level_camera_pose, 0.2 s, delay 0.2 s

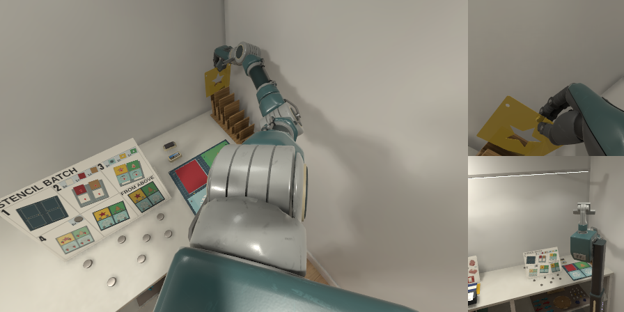R -68 499 798, -24 91 33, -54 -41 73, 0, tips 15 42 124, 24 53 125, 6 54 125, -10 40 63, -21 39 57. Base. Head -77 57. Camera 785, 0 84 54, 100 0 0
R483625449476591533446459573000t500500500i500500500m500500500r500500500l500500500 B500500500 E500500

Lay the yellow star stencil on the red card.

R486609443477592531445461574000t501510497i499494498m499495497r500500496l501500497
